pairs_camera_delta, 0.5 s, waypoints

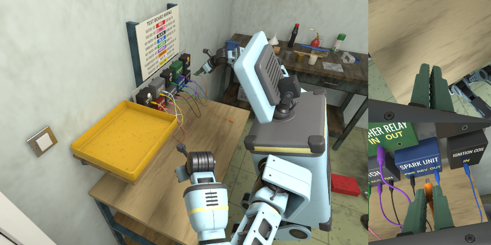R 87 -323 1404, -65 32 69, 43 -60 68, 11. L 11 205 831, -18 40 90, 92 -25 30, 4. Base. Camera 981, 1 -75 -66

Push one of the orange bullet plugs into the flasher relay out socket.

R: position x=-52 y=+12 z=-20 rotation rx=+0.1 ry=-0.1 rz=+0.1 grip=-10 | L: position x=+0 y=+0 z=+0 grip=+3 | base forward=+0 left=+0 turn_left=+0.0
